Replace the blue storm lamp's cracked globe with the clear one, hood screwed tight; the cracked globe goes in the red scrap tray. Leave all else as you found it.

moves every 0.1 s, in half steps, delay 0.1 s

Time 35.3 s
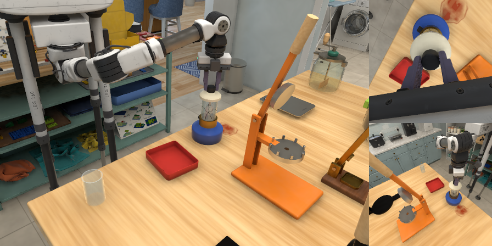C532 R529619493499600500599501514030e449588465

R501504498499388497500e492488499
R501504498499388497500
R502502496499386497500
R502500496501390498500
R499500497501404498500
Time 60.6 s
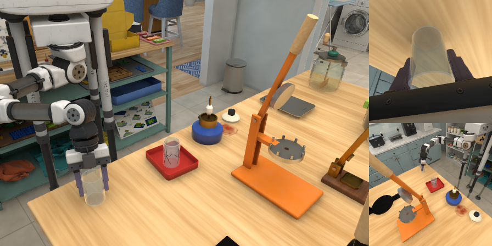C532 R442661404512594469593500538058e349616448

R508424508502490501500
R509404510500488500500
R511396511500486500500
R515394515502486501500
R523394523501484503500e530450495
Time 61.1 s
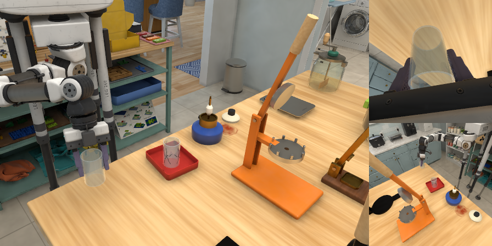C532 R444641406515595471589500546058e351606448

R534406536501482503500
R552422552502478501500
R564442564502478501500
R573462573502478501500
R577480579502478501500
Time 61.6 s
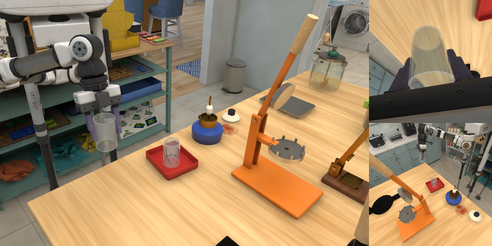C532 R455618416518595475580501560058e361594446

R579490579502478501500
R581492580500478500500
R581492580500480500500
R580492582501480498500
R579492579503478499500
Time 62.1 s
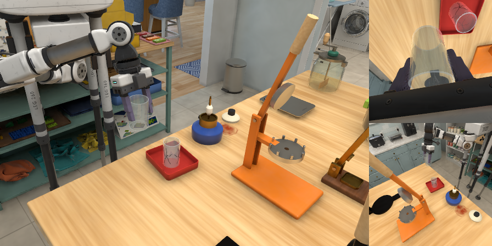C532 R476615437522595479567501574058e378589443

R579492579501478498500
R579490579501478498500
R580490582501478498500
R581492580500478500500
R579492579499480497500
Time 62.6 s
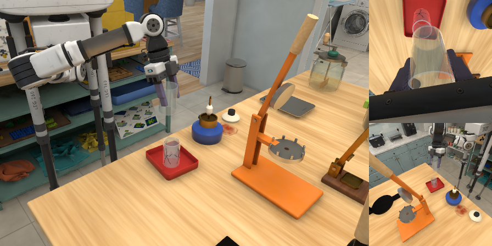C532 R497612457526595485551500586058e399585444

R579492579499480497500e586494522
R578492581499480497500e589500525
R581498580499480497500e587498531
R578502577499482497500
R573504573499484497500
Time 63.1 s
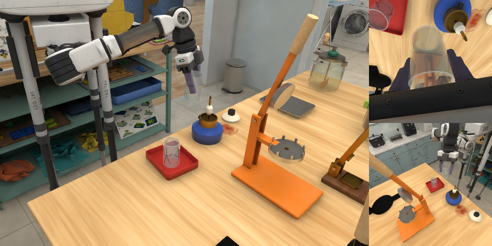C532 R518611478529595489535500594058e422583450

R560504563499488497500
R544504545501492498500
R524502525501496498500
R509500508
R502500501
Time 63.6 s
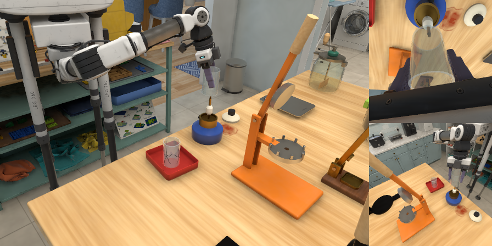C532 R532612492531595492525500597058e436582458

hold
hold
R500514500
R502532501
R502556501
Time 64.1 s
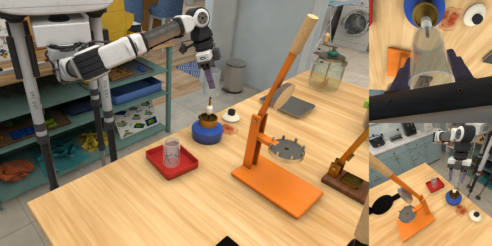C532 R532614492532594491525500597058e436583458

R500572500
R500580500
R500576500
R500562500
R500544500
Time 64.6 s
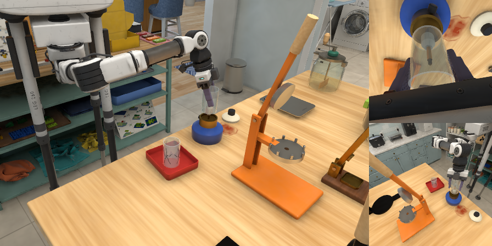C532 R532633492532594492525500597058e436591454

R500522500
R500508500
hold
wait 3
R500500500
R500506500
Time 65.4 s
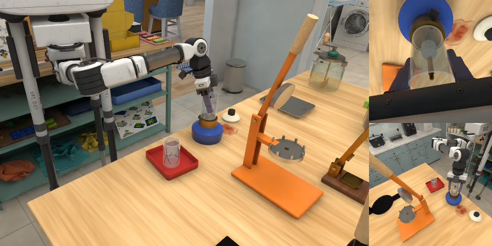C532 R532637492532594492525500597058e436594453

R500510500
R500512500
R500510500
R500510500
R500510500
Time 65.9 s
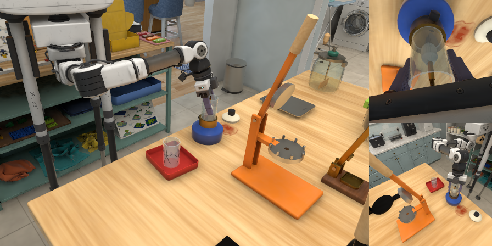C532 R532640492532594492525500597058e436595453

hold
R500500500
hold
hold
hold
hold
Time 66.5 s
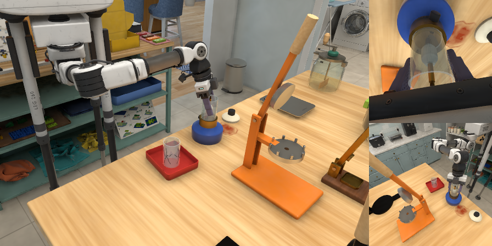C532 R532640492532594491525500597058e436595453

hold
R500500500500500500520
hold
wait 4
R498496499
R493482501
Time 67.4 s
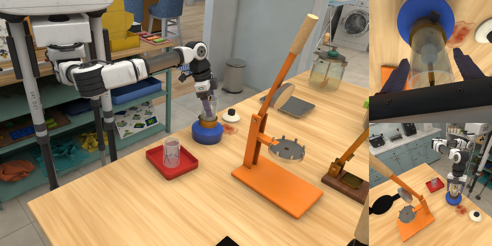C532 R532640492532594491525500597078e436595453

R488462503
R478436506
R477422512
R488420528501498503500
R512434544502494505500
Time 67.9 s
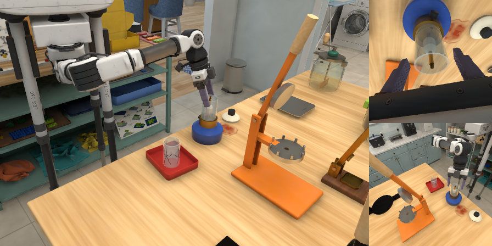C532 R529628493532594491525500597078e433589453

R545464563501492507500
R567492577502490510500
R578508581502490510500
R580508582503490508500
R578508581503490508500
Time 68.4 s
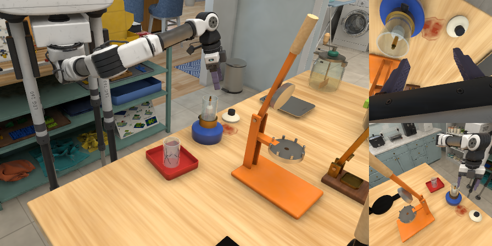C532 R540620510526597495518500598078e450584468

R576516578502488510500
R567540568503488512500
R552564552503488514500
R529586530500488515500
R509598510499490517500
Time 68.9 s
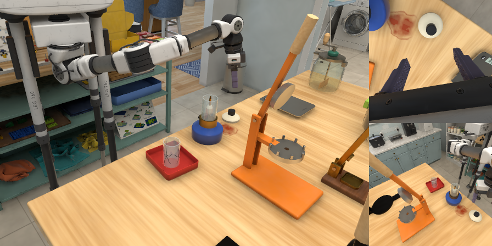C532 R558628528515599500508499600078e469590491

R500600500499492517500
R498590499498492514500
R497568501500494511500
R497544501499496506500
R498520499
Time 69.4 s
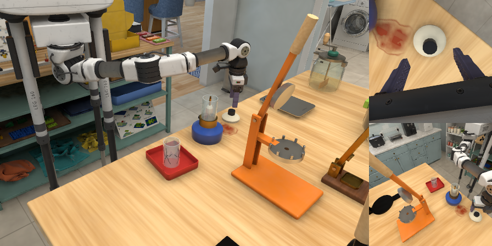C532 R559651529501600500501500600078e474602497

hold
hold
R500500500
R500504500500500500468
R500512500
R501522498
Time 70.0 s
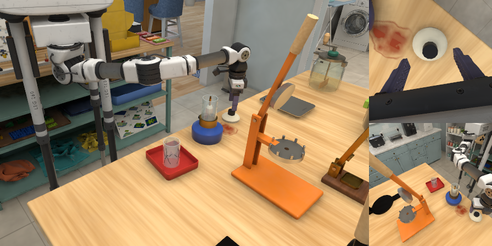C532 R559654529500600500500500600078e475603497

R501532498
R501536498
R499532497
R498524499
R500514500
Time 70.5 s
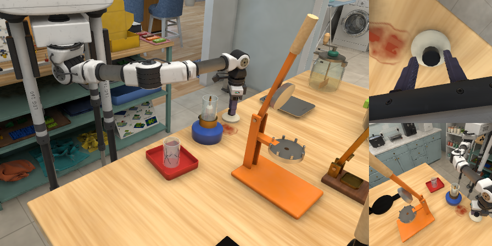C532 R558662529500600500500500600046e475607495

hold
hold
R500498500500500500460
R500498500500500500460
R500500500500500500460
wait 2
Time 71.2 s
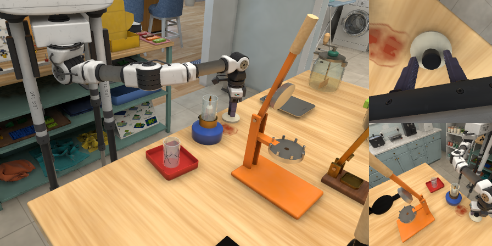C532 R558663529500600500500500600046e475608495

R500500500500500500490
R500500500500500500490
R500488500500498500490
R500472500500498500490
R500444500
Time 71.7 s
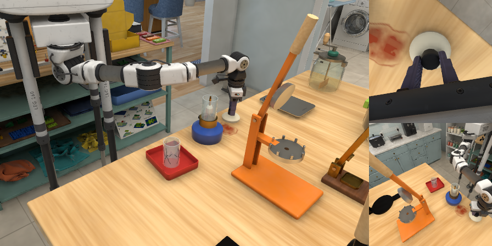C532 R559662529500600500499500600030e475607495

R500420500500498500500
R497400501500496500500
R497392501500494500500
R500388500
R500390500500496500500
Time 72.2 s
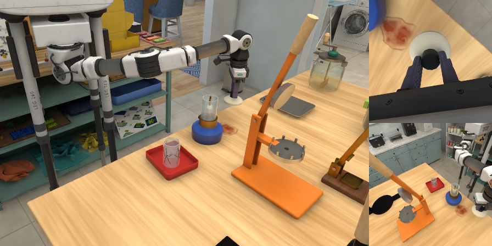C532 R558642529500600500497500600030e474597499

R495390496500494500500
R489394489500494500500
R473414467500496500500
R452444440500496500500
R438474417500496500500
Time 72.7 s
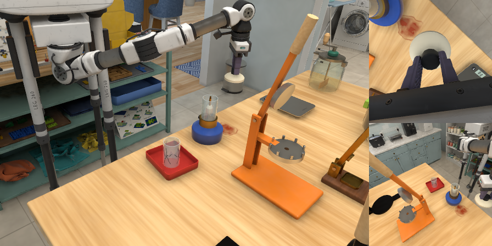C532 R555613525500600500492500600030e472585506

R433492413500496500500
R432500415499496502500
R432502415499496502500
R436506416
R440512422502496501500
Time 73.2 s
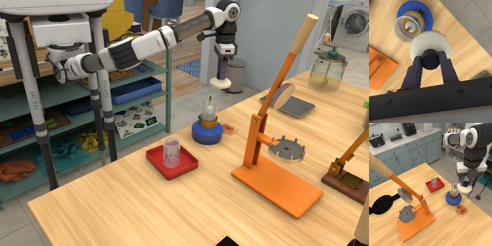C532 R539611505500600500489500599030e458582478

R457522447
R479530474
R494526493
R499512497
hold
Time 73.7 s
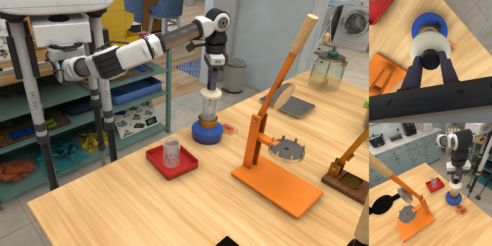C532 R530617493500600501487499599030e448585466

hold
hold
R500502500
R498504499
R499506497
R501506498
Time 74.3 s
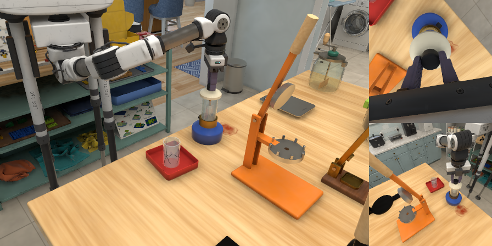C532 R530617493500600501487499599030e448585465

R500506500
R499506502
R500508500
R500510500
R500500500
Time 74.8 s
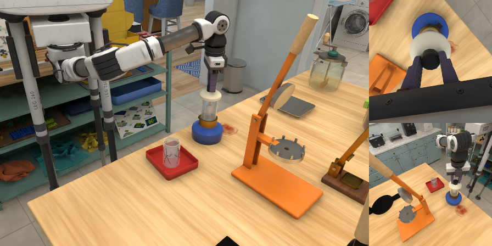C532 R530618493500600501487499599030e448586465

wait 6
R500498500
hold
hold
R500502500
R500504500
R500506500
R500508500
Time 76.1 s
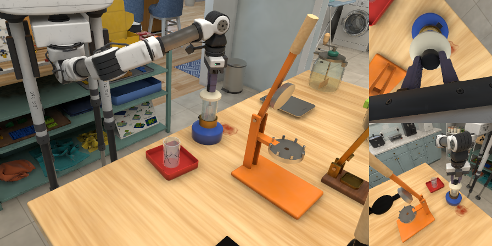C532 R530618493500600501487499599030e448586465

R500500500
hold
hold
R500500500
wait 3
R500498500
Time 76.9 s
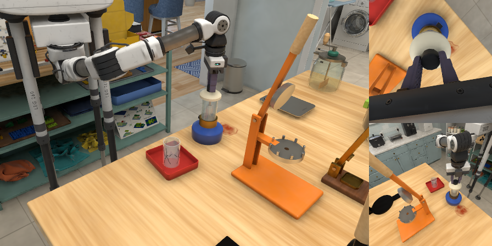C532 R530618493500600501487499599030e448586465

hold
hold
R500502500
R500504500
R500506500
R500508500
R500500500
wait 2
R500500500
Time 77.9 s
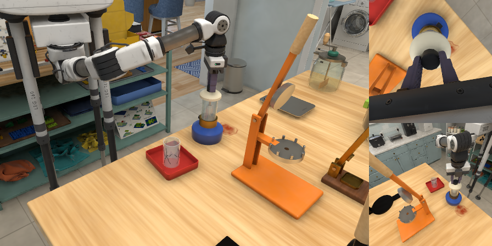C532 R530618493500600501487499599030e448586465

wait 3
R500498500
hold
hold
R500502500
R500504500
R500506500
R500508500
R500500500
hold
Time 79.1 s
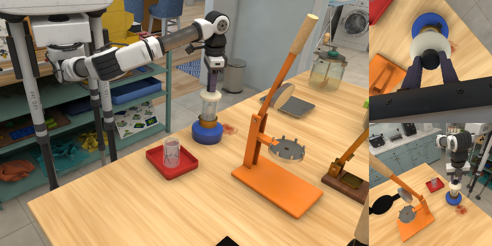C532 R530618493501600501487499599030e448586465

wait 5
R500498500
R502498501
R502500501
R500504500
R500504500
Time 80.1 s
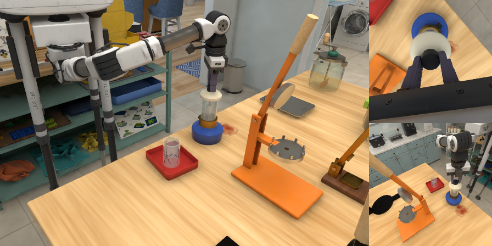C532 R530618493500600501487499599030e448586465

R500504500
R500506500
R500506500500500500500
R500500500500500500500
hold
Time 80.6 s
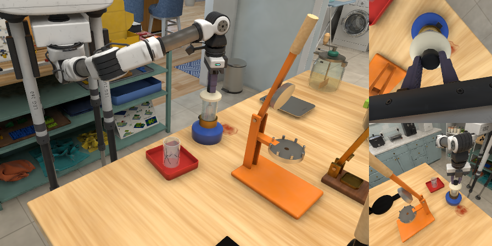C532 R530619493500600500487500599030e448586465

hold
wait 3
R501500498502528501500
R501502498502560501500
R501504498502588501500
R500504500502602501500
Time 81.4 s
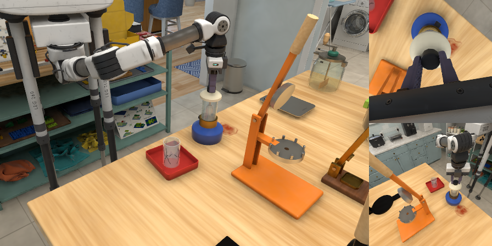C532 R530619493500600500507500600030e448585465

R501504498502610501500
R501504498502612501500
R501504498504612502500
R501504498503612499500
R501504498503612499500
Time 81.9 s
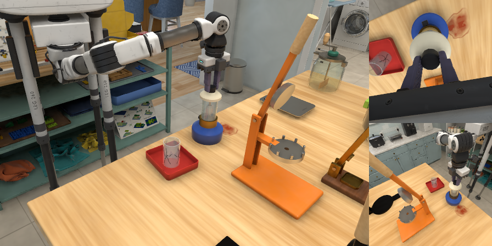C532 R530619493500600499586500551030e446581466

R501504498502612501500
R501504498502612501500e496492500
R501504498502614501500e498498499
R501504498502614501500
R501504498502612501500e498502499
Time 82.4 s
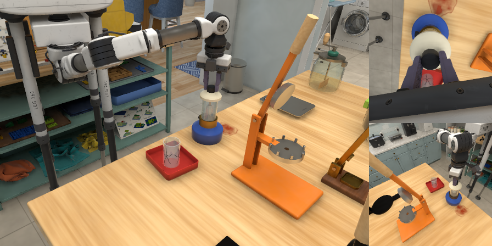C532 R530619493500600500589500455030e445578467

R499504497502612501500e502508496
R499504497502612501500
R499504497502612501500e503506497
R499504497504608502500
R499504497504582502500
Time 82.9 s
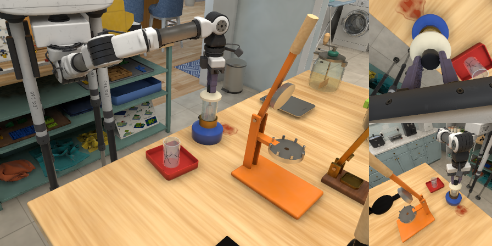C532 R530619493501600499510499401030e444577467

R499504497502556501500
R501504498502540501500
R501504498502538501500e503504499
R499504497502536501500e505514493
R499504497502536501500e506520492
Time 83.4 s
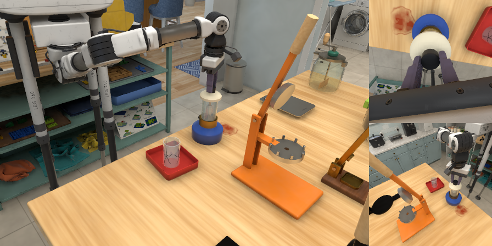C532 R530619493500600499457499410030e444576468

R499504497502536501500
R500504500502538501500
R500504500502538501500
R501504498502536501500
R499504497502536501500
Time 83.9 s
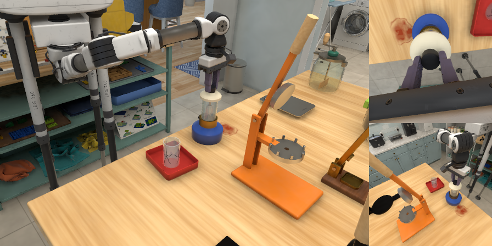C532 R530619493500600499430499429030e445577467

R499504497502542501500
R499504497502566501500e501510494
R498504499502594501500
R498504499502608501500e497504497
R498504499502612501500e501510494
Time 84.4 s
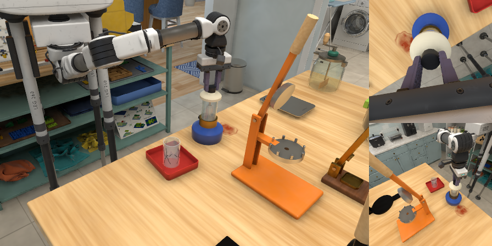C532 R530619493499600500406499465030e445577468

R500504500502612501500
R500502500502610501500
R500502500502596501500
R500500500502578501500
R500500500502546501500
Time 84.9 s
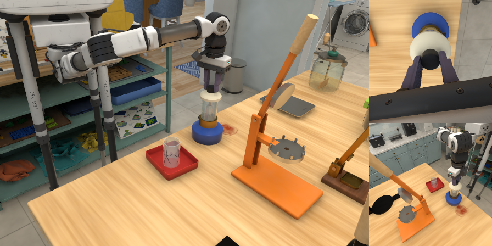C532 R530619493500600500423500564030e444575468

hold
hold
hold
R500500500502500501512
hold
hold
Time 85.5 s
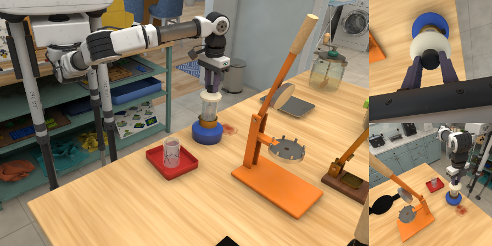C532 R530619493500600500438500578030e444574469

hold
hold
hold
R500500500500484500500
R500500500500456500500
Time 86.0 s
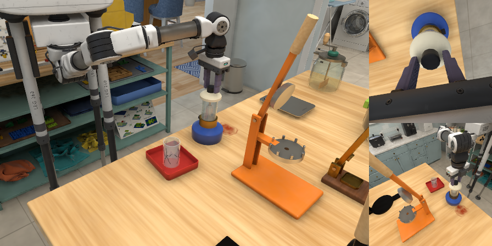C532 R530619493500600501437500578042e444574468

R500502500498428499500
R498500499498406499500
R498500499498392499500
R500500500498388499500
R500500500498388499500
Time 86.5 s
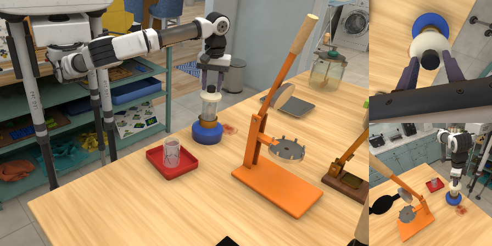C532 R530619493500600500401500514042e445578467

R500500500500388500500
R500500500500388500500
R500502500498388499500e509524495
R500500500498388499500
R500500500498388499500
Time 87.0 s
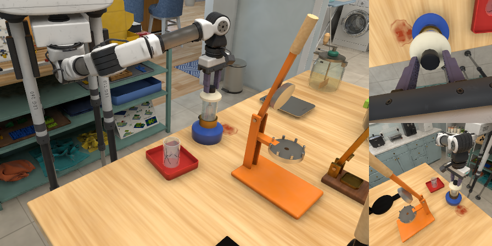C532 R530619493500600499435499424042e447583466

R500500500501390498500
R500502500501390498500
R500500500498388499500
R500500500498388499500
R500500500498388499500
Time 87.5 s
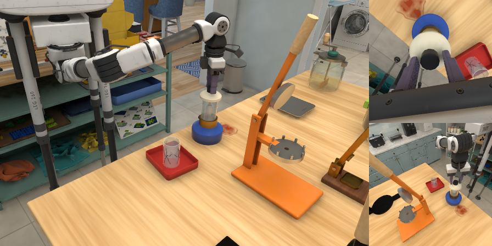C532 R530619493500600499529499404042e448587465

R500500500500388500500e498498499
R500500500500388500500
R500500500499388497500
R500500500499388497500
R501500498498388499500e499496502
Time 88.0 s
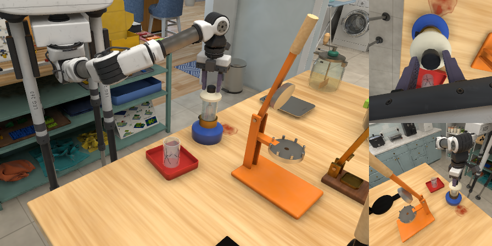C532 R530619493500600500593500464042e449589464

R500500500500388500500e497486503
R500500500500388500500
R500500500498388499500
R500500500498388499500
R500500500498388499500e497490501
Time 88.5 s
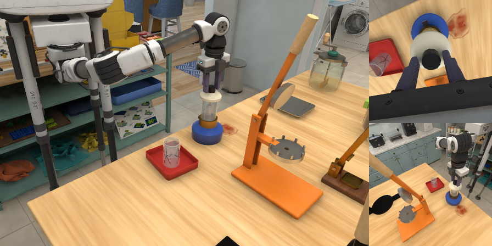C532 R530620493500600500574500567042e448589464

R500500500500388500500
R500500500500398500500
R500500500500412500500
R500500500498438499500
R499500502500470500500
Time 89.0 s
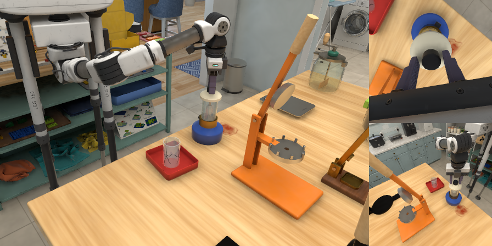C532 R530619493500600500495500600042e449589464

R499500502500492500500
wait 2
R500500500500500500460
R500500500500500500460
R500500500500500500460
hold
